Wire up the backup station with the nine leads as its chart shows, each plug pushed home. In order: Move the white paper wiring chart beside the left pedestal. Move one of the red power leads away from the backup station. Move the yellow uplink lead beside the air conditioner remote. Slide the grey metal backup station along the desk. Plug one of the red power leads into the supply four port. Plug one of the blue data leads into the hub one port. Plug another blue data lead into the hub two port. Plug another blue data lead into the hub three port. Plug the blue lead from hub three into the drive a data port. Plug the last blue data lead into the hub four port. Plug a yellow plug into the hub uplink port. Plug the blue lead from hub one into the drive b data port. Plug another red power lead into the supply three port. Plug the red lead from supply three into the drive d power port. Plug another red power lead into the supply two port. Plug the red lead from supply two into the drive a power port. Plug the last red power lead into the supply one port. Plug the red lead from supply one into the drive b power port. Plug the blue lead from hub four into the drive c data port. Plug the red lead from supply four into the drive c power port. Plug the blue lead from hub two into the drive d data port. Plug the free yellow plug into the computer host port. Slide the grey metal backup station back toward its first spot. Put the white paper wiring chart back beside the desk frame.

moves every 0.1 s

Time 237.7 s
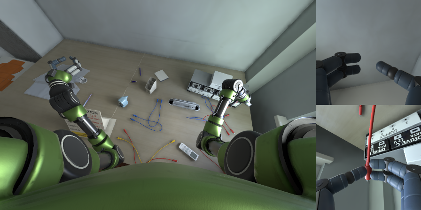C562 R644659346555578529443510582004t500489627i512510630m488509630e568651272 L392587360509487599401489507025t500521629i512479631m488480631e441655253 E500562

R491457491499497488500
R490458491499497488500
R489458490498497488500
R489459490498498488500
R489458490499499489500t500511494i500490495m500491495
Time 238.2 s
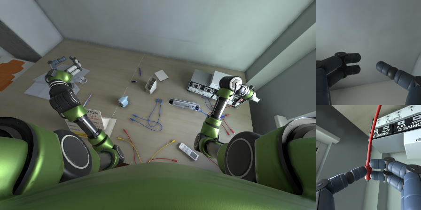C562 R640639342567567531441522578004t500489627i512510630m488509630e565652271 L392587360509487599401489507025t500521629i512479631m488480631e441655253 E500562

R489458490499499489500t500512492i500489494m500490494
R489458489499499490500
R488458489499500490500t500511494i500490495m500490495
R487458488500501490500t500508496i500492496m500493496
R487458488500501490500
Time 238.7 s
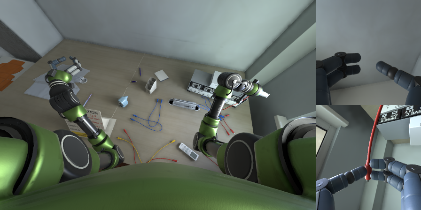C562 R634618337578555531446533577004t500489627i512511630m488510630e564652272 L392587360509487599401489507025t500521629i512479631m488480631e441655253 E500562

R487459488501501491500t500510494i500491495m500491495
R488459488501502491500t500509495m500492496
R488458489501502492500i500492496
R488457489501503492500
R488457489502504493500
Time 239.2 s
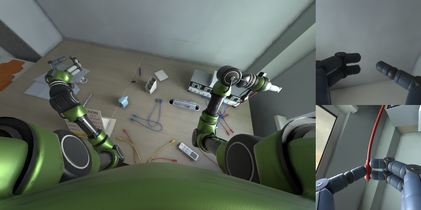C562 R628599332585543530452539579004t500489627i512511630m488510630e563650278 L392587360509487599401489507025t500521629i512479631m488480631e441655253 E500562

R488457489503504493500
R489457489503505493500
R489457489503505494500t500510494i500490495m500491495
R489457489504506495500t500511493i500489494m500490494
R489457490504506496500t500512492i500488493m500489493
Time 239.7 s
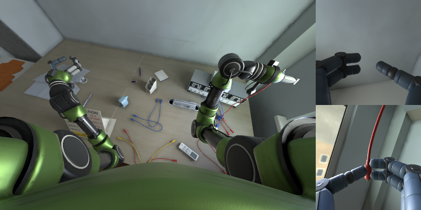C562 R623579328591534525462539584004t500489627i512511630m488510630e562645291 L392587360509487599401489507025t500521629i512479631m488480631e441655253 E500562

R490458490504507497500
R490458491504507497500
R491460491504507498500t500512492m500489494
R491463491504507498500
R492469491503506499500
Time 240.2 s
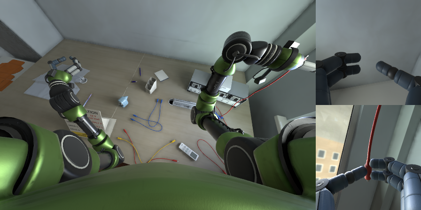C562 R619563324594529518472536589004t500489627i512511630m488509630e560634307 L392587360509487599401489507025t500521629i512479631m488480631e441655253 E500562

R492474491503505500500
R493482492503503500500
R495490493503500500500t500509495i500491495m500492495
R496497494503499500500t500508496i500492496m500492496
R496499495
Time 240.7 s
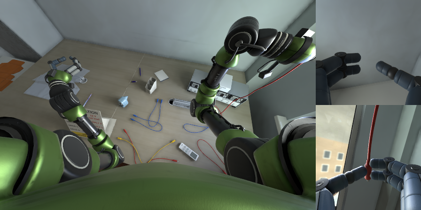C562 R616554321595528515476531592004t500489627i512511630m488510630e559628313 L392587360509487599401489507025t500521629i512479631m488480631e441655253 E500562

R496500495502499499500
R497500495502499499500
R498500496502499500500
hold
hold
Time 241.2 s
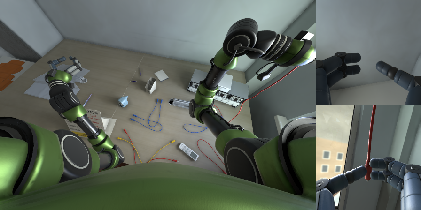C562 R615554320595528517475529592004t500489628i512511631m488510630e557628313 L392587360509487599401489507025t500521629i512479631m488480631e441655253 E500562

hold
hold
hold
hold
R501500497
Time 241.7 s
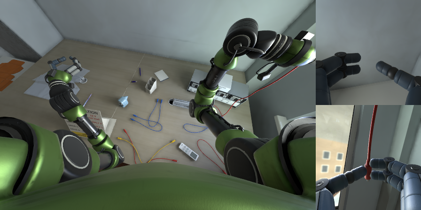C562 R615554319595528517475529593004t500489628i512511631m488510630e557628313 L392587360509487599401489507025t500521629i512479631m488480631e441655253 E500562

hold
hold
R500499499
hold
hold
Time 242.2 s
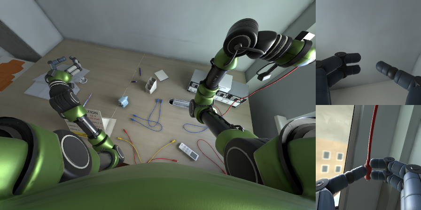C562 R615554319595528517475529593004t500489628i512511631m488510630e557628313 L392587360509487599401489507025t500521629i512479631m488480631e441655253 E500562

hold
hold
hold
hold
hold
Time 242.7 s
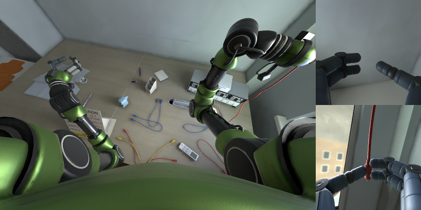C562 R615554319595528517475529593004t500489628i512511631m488510630e557628313 L392587360509487599401489507025t500521629i512479631m488480631e441655253 E500562

hold
hold
hold
hold
hold
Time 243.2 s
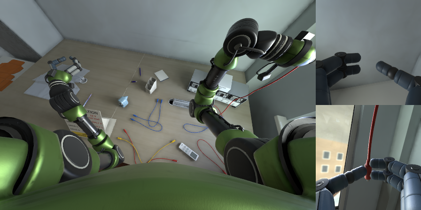C562 R615554319595528517475529593004t500489628i512511631m488510630e557628313 L392587360509487599401489507025t500521629i512479631m488480631e441655253 E500562

hold
hold
hold
hold
hold
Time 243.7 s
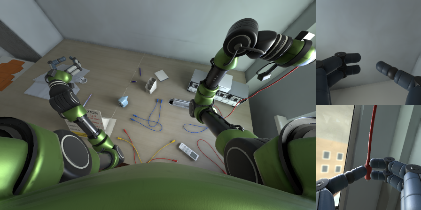C562 R615554319595528517475529593004t500489628i512511631m488510630e557628313 L392587360509487599401489507025t500521629i512479631m488480631e441655253 E500562

hold
hold
hold
hold
hold
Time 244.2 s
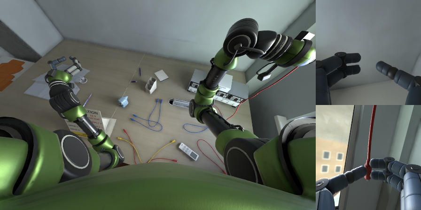C562 R615554319595528517475529593004t500489628i512511631m488510630e557628313 L392587360509487599401489507025t500521629i512479631m488480631e441655253 E500562

hold
hold
hold
hold
hold
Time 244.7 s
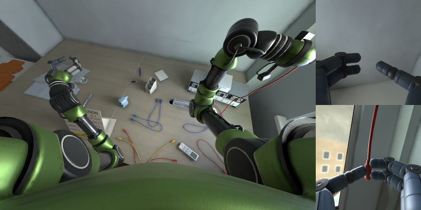C562 R615554319595528517475529593004t500489628i512511631m488510630e557628313 L392587360509487599401489507025t500521629i512479631m488480631e441655253 E500562

hold
hold
hold
hold
hold
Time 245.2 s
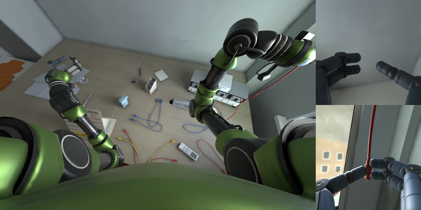C562 R615554319595528517475529593004t500489628i512511631m488510630e557628313 L392587360509487599401489507025t500521629i512479631m488480631e441655253 E500562

hold
hold
hold
hold
hold
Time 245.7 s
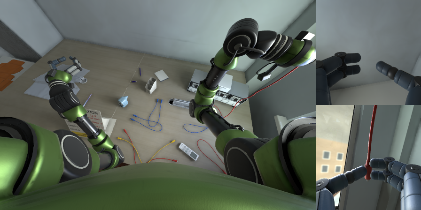C562 R615554319595528517475529593004t500489628i512511631m488510630e557628313 L392587360509487599401489507025t500521629i512479631m488480631e441655253 E500562

hold
hold
hold
hold
hold
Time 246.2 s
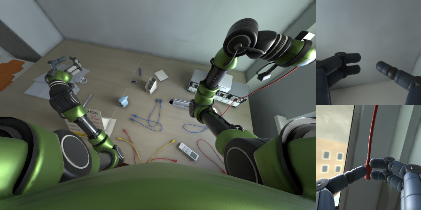C562 R615554319595528517475529593004t500489628i512511631m488510630e557628313 L392587360509487599401489507025t500521629i512479631m488480631e441655253 E500562

hold
hold
hold
hold
hold
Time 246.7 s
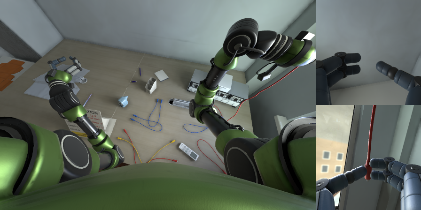C562 R615554319595528517475529593004t500489628i512511631m488510630e557628313 L392587360509487599401489507025t500521629i512479631m488480631e441655253 E500562

R501500498
R504501495500502501500
R507502491499504501500
R511504487499506502500
R514506484498508503500
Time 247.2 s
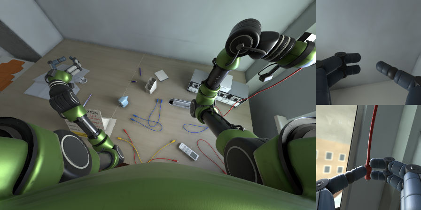C562 R617555317595529513478529593004t500489628i512511631m488510630e560628313 L392587360509487599401489507025t500521629i512479631m488480631e441655253 E500562

R517508481498510505500
R518509479498511506500
R521511476497512507500
R523512472497513508500
R527513468496514508500
